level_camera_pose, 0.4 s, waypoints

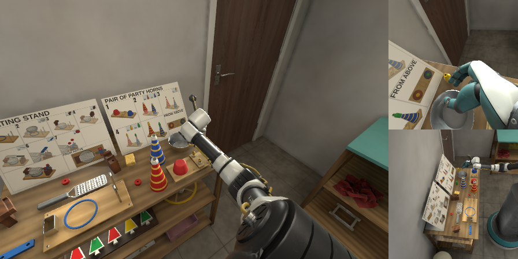R -12 539 711, -60 67 43, 75 29 60, 32, tips 15 23 125, 24 70 125, 6 70 125, -10 40 66, -21 39 60. Base. Head -48 37. Camera 666, 1 62 78, 100 -2 0
R497635428440567543575529560032t500500500i500500500m500500500r500500500l500500500 B500500500 E500500

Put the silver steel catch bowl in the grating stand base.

R498645429440568543575529559032
